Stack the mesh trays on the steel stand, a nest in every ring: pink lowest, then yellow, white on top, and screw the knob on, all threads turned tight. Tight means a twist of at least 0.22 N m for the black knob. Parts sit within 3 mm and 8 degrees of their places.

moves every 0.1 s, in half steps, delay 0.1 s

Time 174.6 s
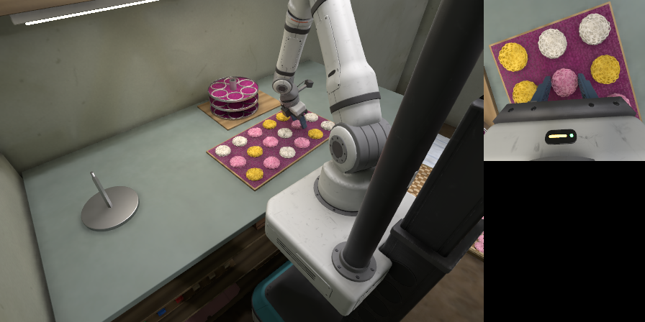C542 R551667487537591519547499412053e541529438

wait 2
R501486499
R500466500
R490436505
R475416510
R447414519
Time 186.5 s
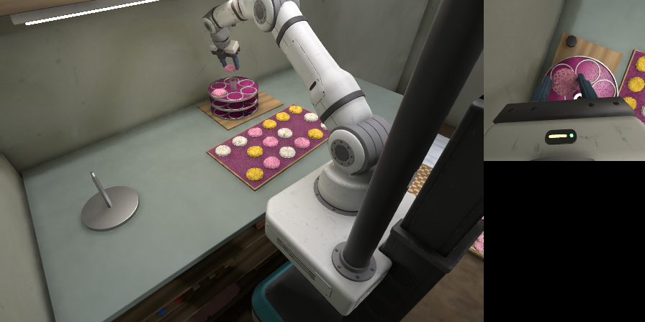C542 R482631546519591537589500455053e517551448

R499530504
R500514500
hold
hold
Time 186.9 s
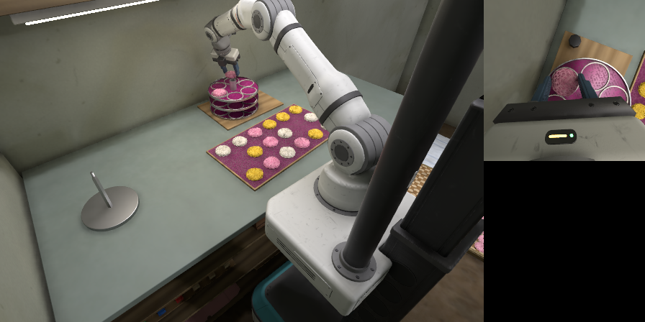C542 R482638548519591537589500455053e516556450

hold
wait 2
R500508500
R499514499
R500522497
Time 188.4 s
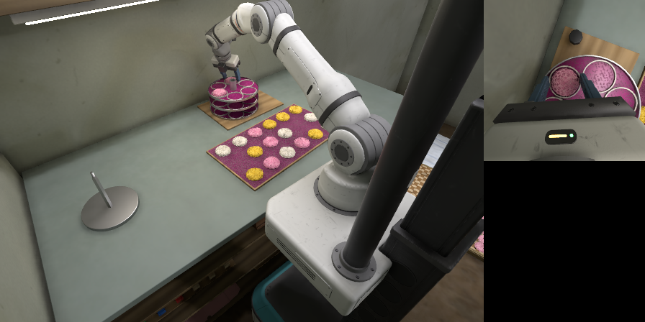C542 R481645548519591537589500455061e515558451

R503468497500502500511
R512446484500510500500
R527440465500518500500
R545458441500526500500
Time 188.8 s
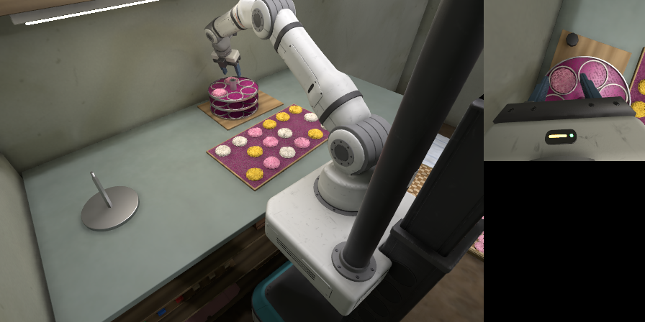C542 R483637546520591537587500451066e516555450

R561488421500532500500
R569512409499534499500
R571518408499534499500
R569520406499532499500
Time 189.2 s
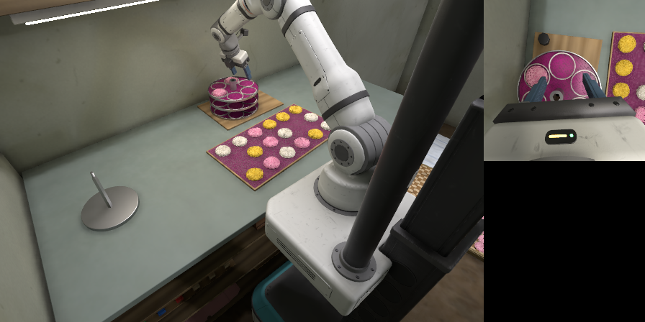C542 R495635530528591532575500433072e521541441

R569520406500534500500
R569520406500534500500
R571520408499534501500
R569520409497532500500
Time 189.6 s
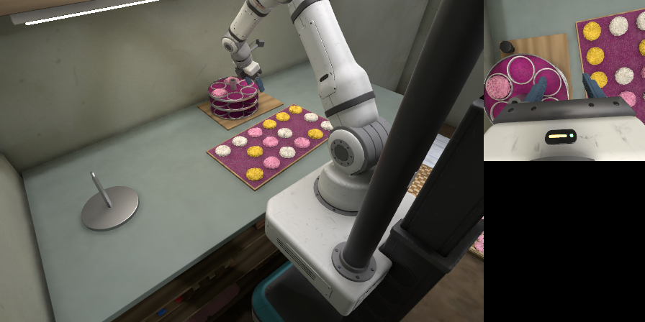C542 R509639511534591525557501418072e526531433

R569520409499534499500
R568520408499534499500
R568520408499534499500
R568518408499532501500
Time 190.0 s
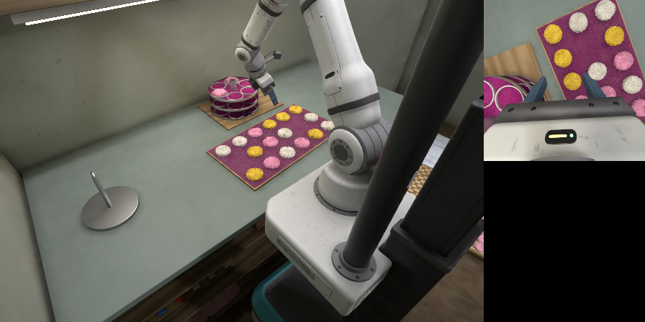C542 R525644490540591514534500406072e533522426

R568518408499532501500
R569518406499534499500
R568520408499534499500
R565524411499534499500
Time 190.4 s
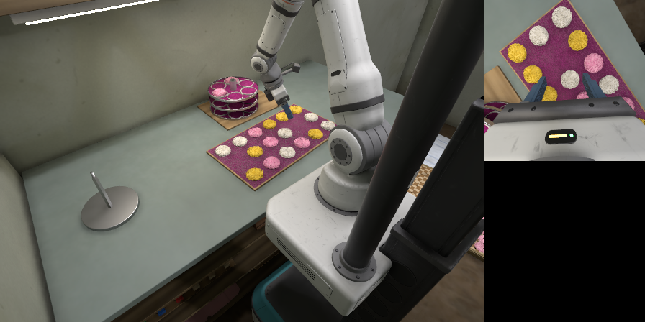C542 R538647474542591506514500401072e537519422

R564530415500532500500
R549540431500528500500
R534548450497522500500
R517544475497514500500
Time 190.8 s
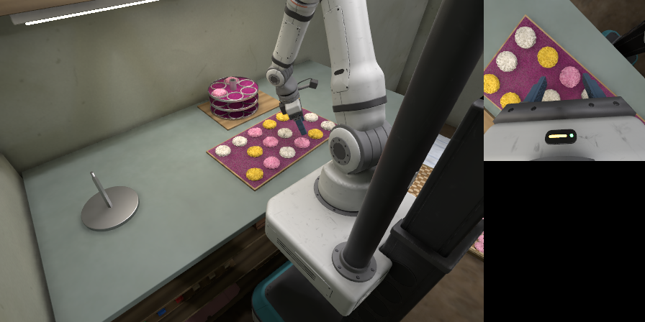C542 R550655457542591496491500400072e541518422

R508532491500508500500
R503516497
hold
hold
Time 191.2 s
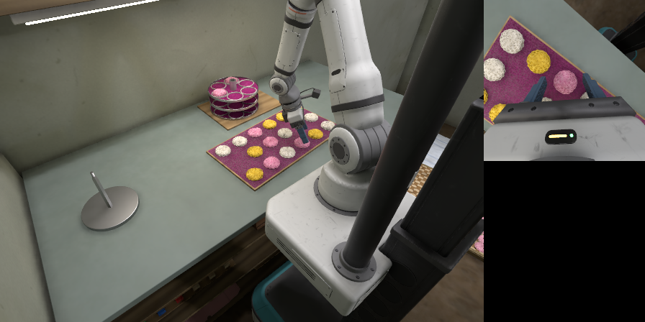C542 R551659456542591495488500401072e540520425

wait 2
R499508501500500500497
R497518500
R497530500500500500497
R497534500
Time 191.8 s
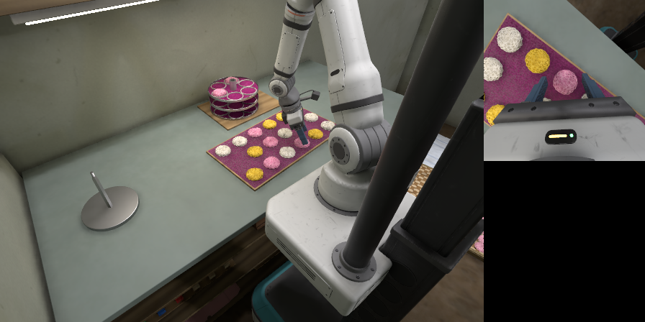C542 R551662456542591495488500401066e540521427

R497530500500500500497
R497520500
hold
hold
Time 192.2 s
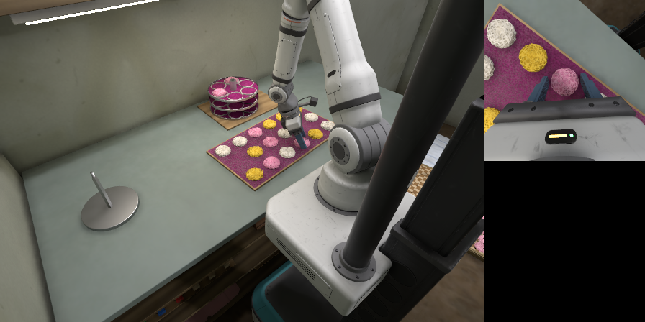C542 R550667456542591495488500401063e537525432

hold
R501500499500500500497
hold
R500500500500500500497
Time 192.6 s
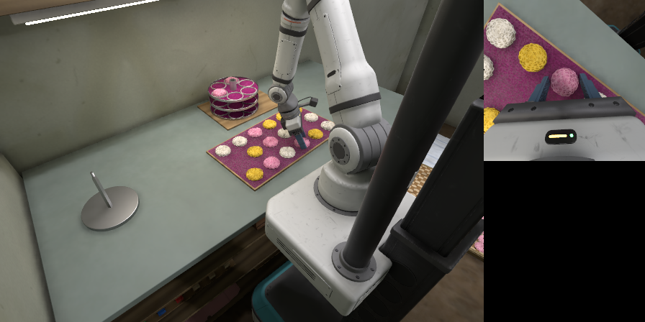C542 R550667456542591495488500401060e537525432

hold
R500500500500500500497
hold
R500500500500500500497
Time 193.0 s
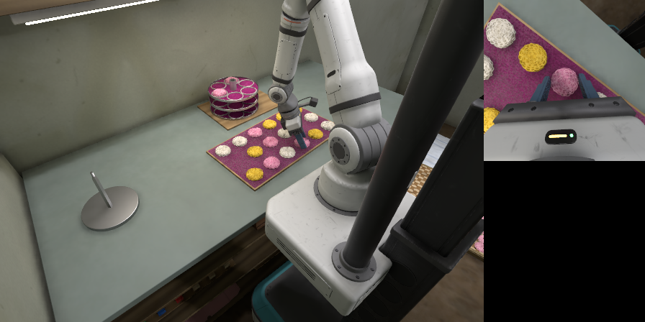C542 R550667456542591495488500401055e537525432

hold
R500500500500500500497
hold
R500500500500500500497
hold
R500500500500500500497
R500492500
R500478500
R496456507500504500500
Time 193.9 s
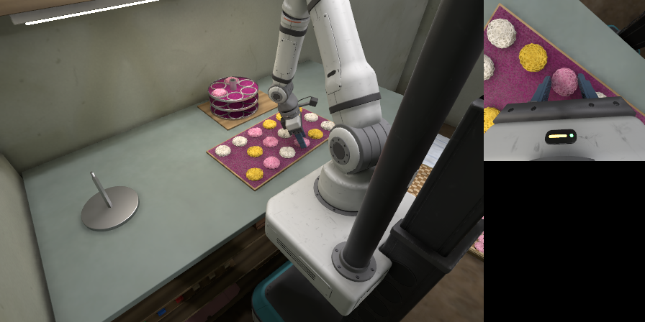C542 R550666456542591495488500401053e537525432

R485432522500508500500
R468428544500514500497
R449442565500520500500
R437460581499524501500
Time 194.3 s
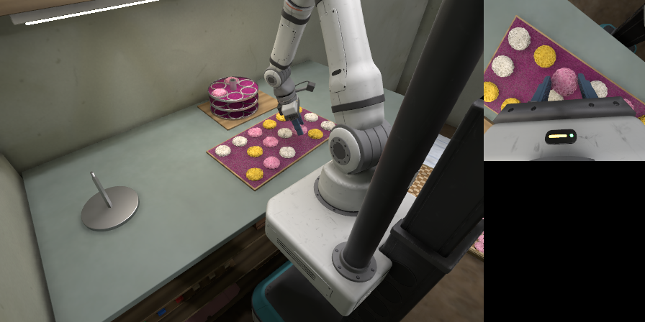C542 R544653464541591491479500402053e539520425

R432468590499524501500
R433468588500522500500
R433468588500522500500
R433468588500522500500
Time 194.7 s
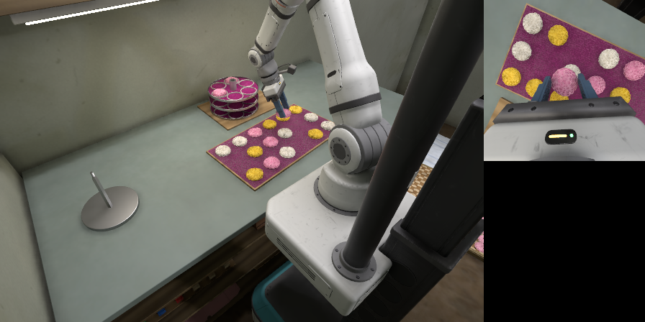C542 R532647479539591485465500406053e536524430

R435468589500524500500
R433468588500524500500
R433468588500522500500
R433468588500522500500
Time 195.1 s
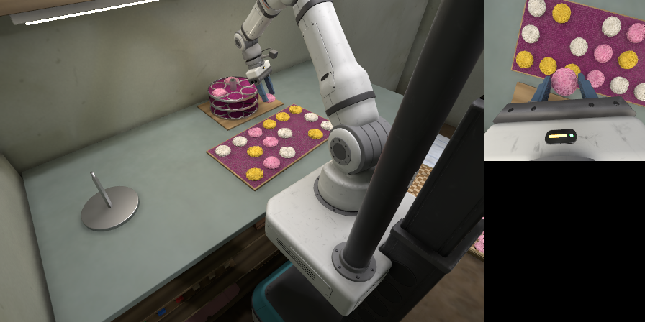C542 R518640498537590478450499414053e531533439

R433468588501522501500
R437478584501522501500
R447492573501518501500
R460508553500514500500
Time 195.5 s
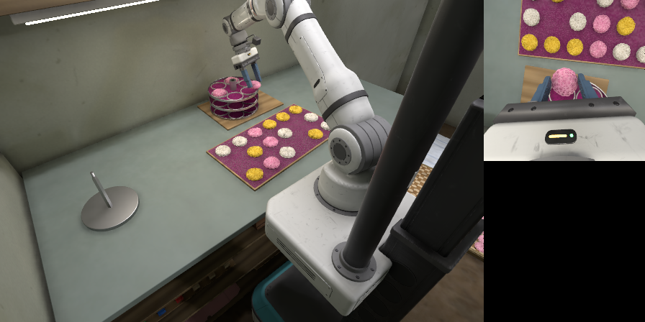C542 R504635516532591472436499423053e524553453

R479518529
R492518509501504499500
R499510501
R500502500501500501500
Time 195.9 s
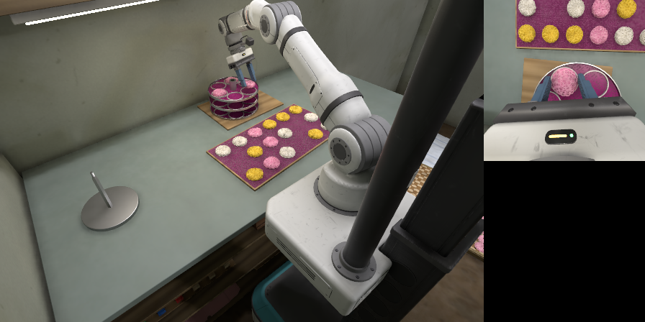C542 R501638520532590471433500426053e522561456

hold
hold
R500500500
hold
hold
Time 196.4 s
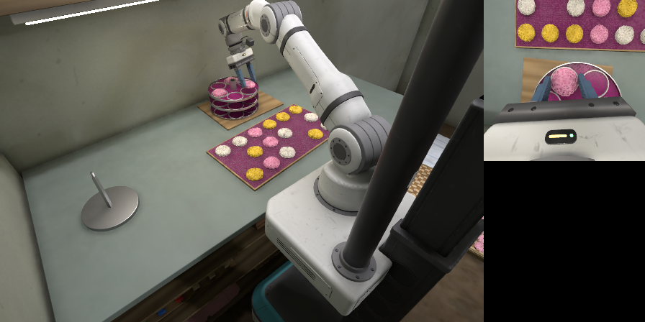C542 R501638520531591472433500426053e522560456

hold
R500506500
R500514500
R501524501
R501524501
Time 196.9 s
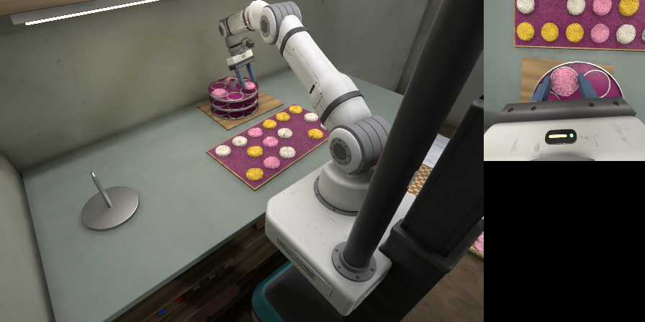C542 R501640520531591472433500426053e522561456

R503522500
R501514499500500500508
R500508500
hold
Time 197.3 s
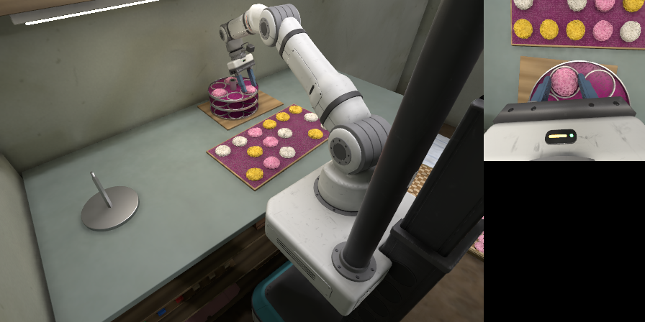C542 R501644520531591472433500426061e521563457

hold
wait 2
R501486499
R503472494500502500511
R506466470500506500500
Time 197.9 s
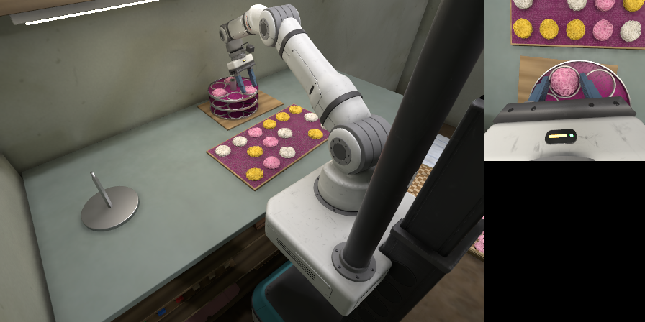C542 R501644520531591472433500426061e522563457

R510472441500512500500
R516490414500516500500
R519508399500518500500
R520520391500520500500
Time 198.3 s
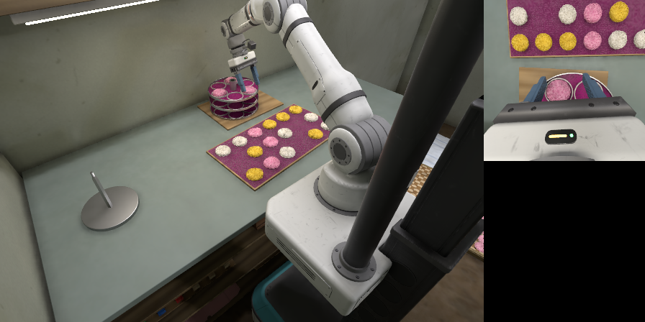C542 R503639510529591470428500430072e524550451

R520522391500522500500
R522522390497522500500
R522522390497520500500
R519522390500520500500
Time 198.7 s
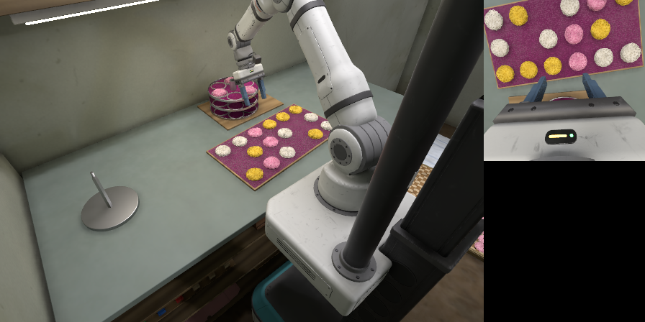C542 R508643488525591466419500442072e528536440

R519522390500520500500
R520522391499520501500
R522522393499520501500
R520522391499520499500
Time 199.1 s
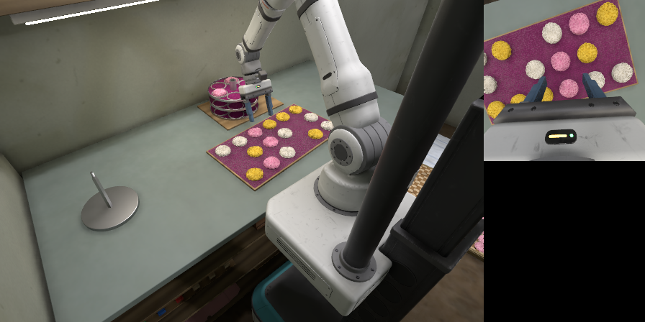C542 R512648466519591463411500454072e531527431

R519522390499520499500
R519522393500520500500
R519522396499520501500
R518524409499518501500
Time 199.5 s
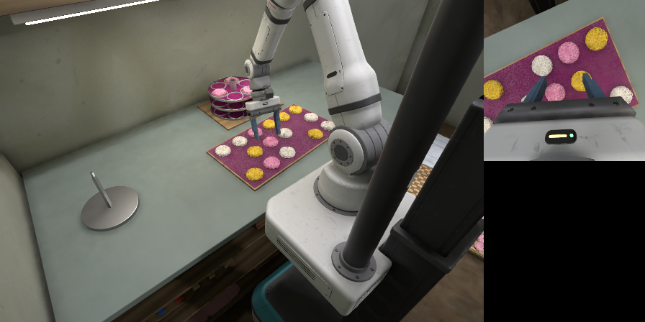C542 R516652444514591460406500467072e533521423

R514528429500514500500
R508526456500510500500
R503520476
R501512493
